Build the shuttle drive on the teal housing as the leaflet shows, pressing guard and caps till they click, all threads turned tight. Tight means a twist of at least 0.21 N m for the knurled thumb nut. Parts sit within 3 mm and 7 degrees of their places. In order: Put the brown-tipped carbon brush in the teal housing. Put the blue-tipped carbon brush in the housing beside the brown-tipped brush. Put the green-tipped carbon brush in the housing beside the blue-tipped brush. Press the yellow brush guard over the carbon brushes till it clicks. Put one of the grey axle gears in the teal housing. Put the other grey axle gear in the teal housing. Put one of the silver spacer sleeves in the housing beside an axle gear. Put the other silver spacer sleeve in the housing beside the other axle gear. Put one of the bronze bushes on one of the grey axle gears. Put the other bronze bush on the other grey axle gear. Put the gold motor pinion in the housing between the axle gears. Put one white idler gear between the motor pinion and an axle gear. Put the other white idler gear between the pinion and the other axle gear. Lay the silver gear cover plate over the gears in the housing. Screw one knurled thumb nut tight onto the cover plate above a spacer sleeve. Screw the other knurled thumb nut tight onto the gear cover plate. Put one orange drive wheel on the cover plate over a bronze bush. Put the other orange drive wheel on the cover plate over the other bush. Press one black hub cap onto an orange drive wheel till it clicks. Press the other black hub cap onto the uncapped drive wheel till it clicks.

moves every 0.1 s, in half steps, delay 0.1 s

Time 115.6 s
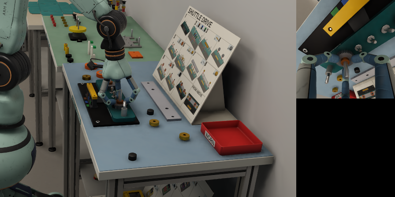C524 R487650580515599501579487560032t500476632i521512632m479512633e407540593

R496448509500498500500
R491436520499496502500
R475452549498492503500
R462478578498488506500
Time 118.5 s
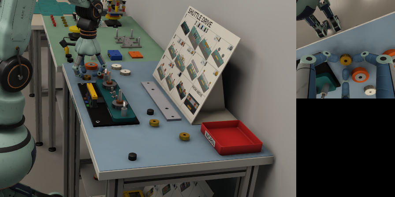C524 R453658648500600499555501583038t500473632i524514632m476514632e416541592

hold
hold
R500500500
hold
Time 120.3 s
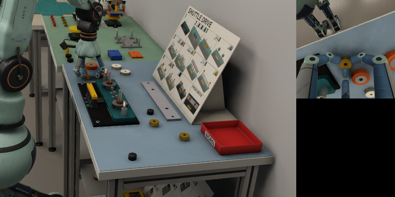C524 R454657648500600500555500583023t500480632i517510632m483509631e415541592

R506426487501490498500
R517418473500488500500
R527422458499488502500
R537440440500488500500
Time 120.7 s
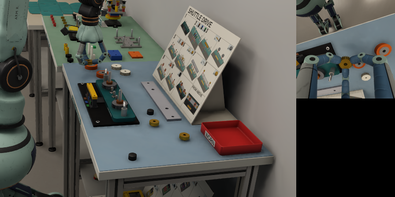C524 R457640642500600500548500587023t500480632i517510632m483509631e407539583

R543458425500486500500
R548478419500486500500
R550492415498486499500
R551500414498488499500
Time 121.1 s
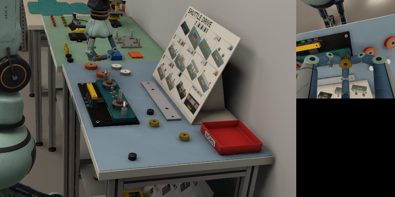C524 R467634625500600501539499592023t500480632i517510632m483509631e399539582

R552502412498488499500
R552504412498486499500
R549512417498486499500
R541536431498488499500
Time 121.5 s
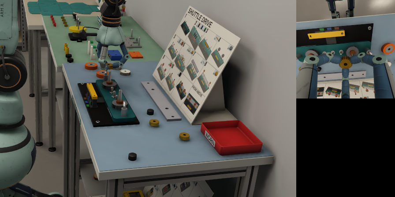C524 R478635606500600502529499596023t500480632i517510631m483509631e400539589

R528556449496490499500
R515556472496494499500
R505544489498496499500
R501524498
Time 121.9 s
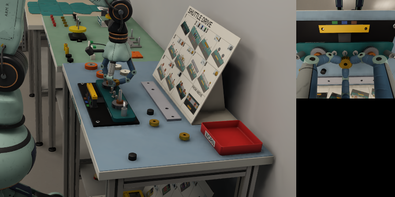C524 R482645599499600500524500597023t500480632i517510631m483509631e407539591

Ri491494495
hold
hold
hold
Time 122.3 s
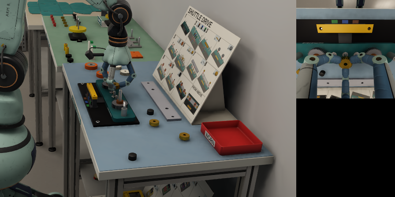C524 R482647599500600500524500597023t500480632i518510632m484509631e408540591

R498504499497500500500
R498510496496500499500
R500512497
R500512500
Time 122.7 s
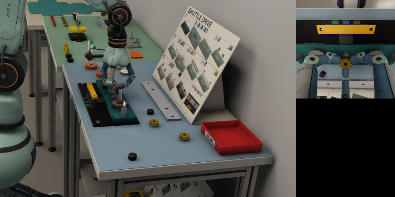C524 R482648598500600498524502597023t500480632i518510632m484509631e409540591

R500514500
R500512500
R500506500
hold
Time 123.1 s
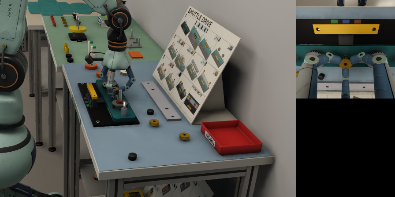C524 R482651599500600498524502597023t500480632i518510632m484509631e410540591

hold
R498512499
R498522499
R500518500
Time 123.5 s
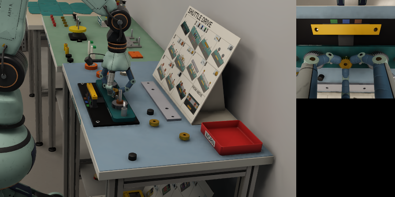C524 R482653598500600498524502597023t500480632i518510632m483509632e412540592

R498510499
Ri491494494m508494494
hold
hold
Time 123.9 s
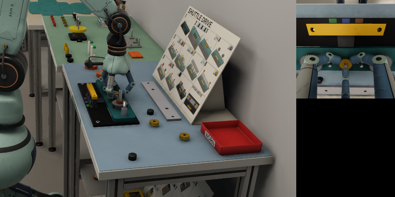C524 R482654599500600498524502597023t500480632i517510632m483509631e413540592

Rt500503498i495497497m504497497
Rt500501500i500500501m501500500
Rt500498500i502501500m499501500
Rt500496500i504502500m497502500
Rt500493501i505503500m494503500
Ri505503500m494504500
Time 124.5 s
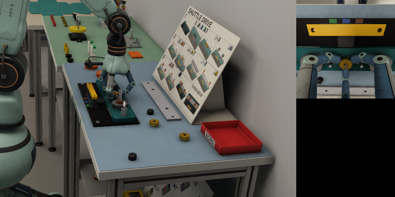C524 R482654598500600498524502597029t500477632i520511632m481511632e413540592

Rm496503501
Rt500499500m498501501
R502492501m500500501
R502480501
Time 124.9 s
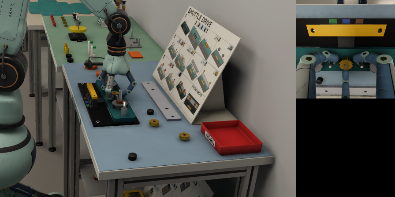C524 R482654598500600498524502597039t500472633i524514632m476514632e412540592

R499460504i500500501
R499436512
R498426530
R500430556
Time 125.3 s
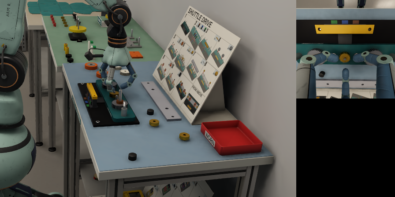C524 R482643600500600498524502597039t500472632i524514633m476514633e405539590

R498448579
R496470595
R496490600
R497498605
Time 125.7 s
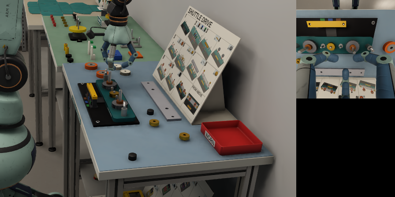C524 R481634616501600498524502597039t500472632i524514633m476514633e406539588

R496502607
R497502605
R498502604
R497504605
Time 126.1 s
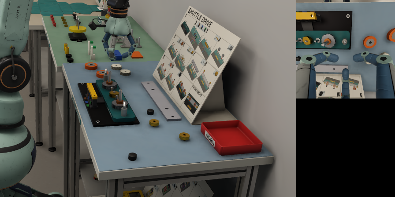C524 R480633641501600498524502597039t500472632i524514633m476514633e417541594

R495504604
R496504607504500501500
R495510604
R496524600
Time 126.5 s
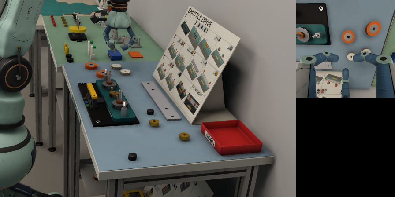C524 R479633661500600498524501597039t500472632i524514633m476514633e424544601

R496546585
R498570562
R500574534
R500558514
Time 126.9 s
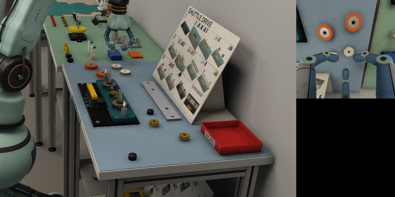C524 R478642680500600499524501597039t500472632i524514633m476514633e431550614

R500536503
R500516500
hold
hold
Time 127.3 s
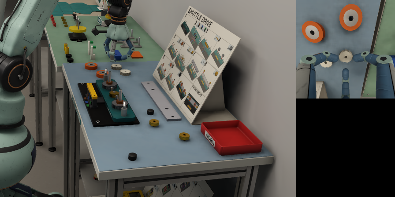C524 R478651682500600500524500597039t500472632i524514633m476514633e434552617

hold
hold
R503518500t500496500i503502500m496502500
R504534501
R503536502
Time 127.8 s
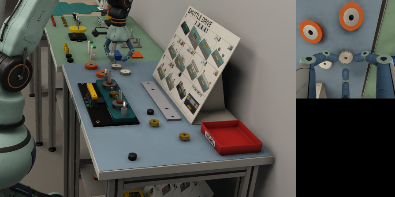C524 R479655682500600500524500597044t500470633i526515633m474515633e435553619

R502530501m499501500
R500516500
hold
hold
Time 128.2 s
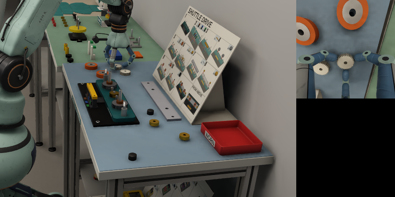C524 R479659682500600500524500597047t500469632i527516633m473516633e436554620

R500500500
Rt500504500i497498499m505497499
hold
Ri495497500m504497500
Rt500506500m504497500
Ri496498500m504498500
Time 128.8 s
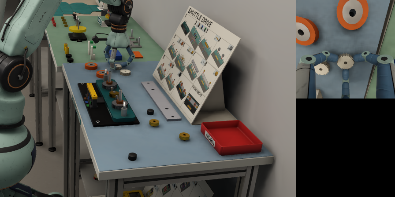C524 R479659682500600500524500597038t500472632i524514633m477513632e436554620

Ri496497500m504498500
Rt500500499i497498498m502499498
Rt500503497i493496496m506496496
Rt500506496i489494493m510494493
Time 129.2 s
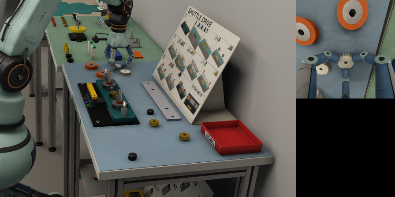C524 R479658682500600500524500597034t500475633i522513633m479512633e436554620

Rt500505497i493496496m507496496
R500498500t500502499i497498498m503498499
R500486500
R500468500
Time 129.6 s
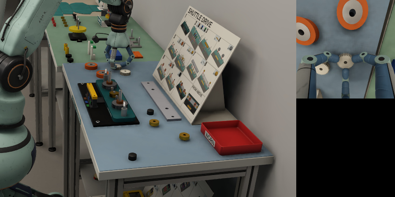C524 R479657682500600500524500597032t500475632i521512632m479512632e435553620

R500444500m504498498
R501422498t500503499i496497498
R501410488t500504498i495497497m505497497
R500410473500498500500i494496497m506496497
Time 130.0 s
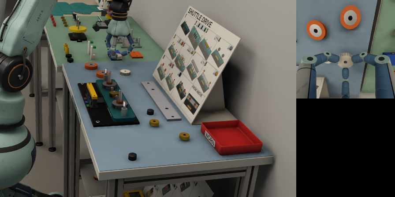C524 R479644681500600500524500597032t500475632i521512632m480512632e433551616

R500432444t500505497m507496496
R502460418t500506497i493495496
R501482405499498502500i492495496m508495496
R500494400t500507496i491494495m509495495
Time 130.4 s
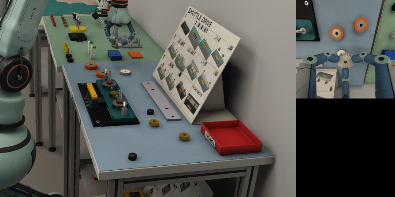C524 R479632667500600501523499597032t500475632i521512632m480512632e426545605

R501500398m509494494
R499500397500498500500
R501500398
R501500398497498500500
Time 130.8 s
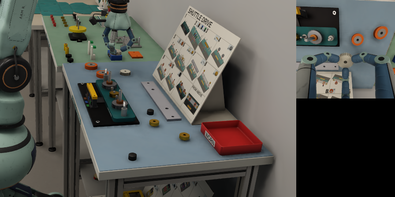C524 R479631645500600501521499598032t500475632i521512632m480511632e417541593

R501500398
R501502401
R501506401498498499500
R502514403
